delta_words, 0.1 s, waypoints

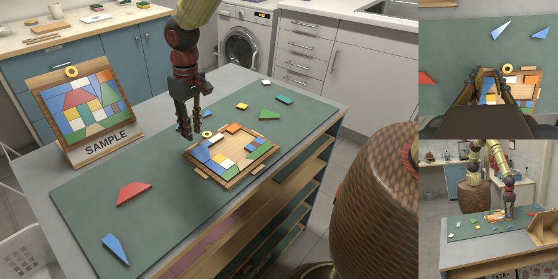R -70 470 624, 0 100 -1, 73 0 69, 28. Camera 545, -2 63 77, 100 4 0

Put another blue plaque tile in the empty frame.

R left 4 away 9 ccw 12
